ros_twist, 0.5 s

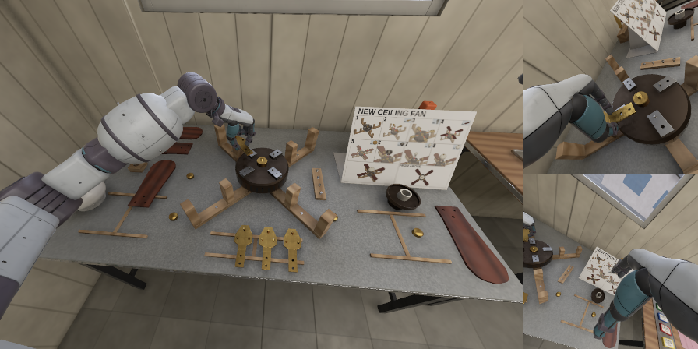R 498 -337 511, 0 -1 -100, 100 0 0, 119, tips 21 -14 152, 30 130 154, 6 130 155. L 758 178 161, 2 3 -100, -74 68 1, 9, tips 21 -38 152, 25 -78 154, 9 -56 78. Base. Camera 219 13 613, 66 11 -75, 16 -99 0

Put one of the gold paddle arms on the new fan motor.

right_twist: {linear: {x: 0.000, y: 0.000, z: 0.000}, angular: {x: 0.00, y: 0.00, z: 0.00}}
right_gripper: {position: 0.119}
right_thumb: {thumb_x: 0.000, thumb_y: 0.000, thumb_z: 0.000}
right_index: {index_x: 0.000, index_y: 0.000, index_z: 0.000}
right_middle: {middle_x: 0.000, middle_y: 0.000, middle_z: 0.000}
left_twist: {linear: {x: 0.056, y: -0.002, z: -0.021}, angular: {x: 0.01, y: -0.01, z: 0.12}}
left_gripper: {position: 0.000}
left_thumb: {thumb_x: 0.003, thumb_y: -0.002, thumb_z: 0.000}
left_index: {index_x: 0.000, index_y: 0.000, index_z: 0.000}
left_middle: {middle_x: 0.000, middle_y: 0.000, middle_z: 0.000}
cmd_vel: {linear: {x: 0.000, y: 0.000}, angular: {z: 0.000}}
